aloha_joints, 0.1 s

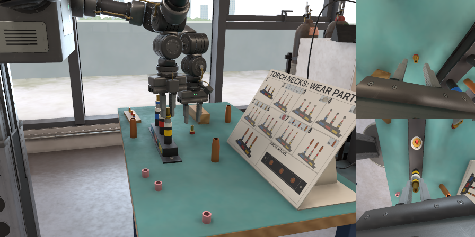R joints 102 8 -125 116 -56 -3 -91, 420 -96 140, 0 0 -100, 97 25 0, 18. L joints 82 3 -112 71 -67 0 80, 550 62 58, 0 0 -100, -98 -19 0, 42. Torso joints 833. Base. Camera 239 -972 414, 23 92 -31, 97 -24 1
[1.437, 0.049, -1.949, 1.231, -1.163, -0.003, 1.396, 0.38, 1.777, 0.137, -2.173, 2.023, -0.969, -0.050, -1.585, 0.17, 0.833, 0.000, 0.000, 0.000]

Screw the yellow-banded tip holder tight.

[1.436, 0.049, -1.950, 1.231, -1.162, -0.004, 1.397, 0.38, 1.751, 0.156, -2.135, 2.020, -1.013, -0.058, -1.055, 0.11, 0.834, 0.000, 0.000, 0.000]
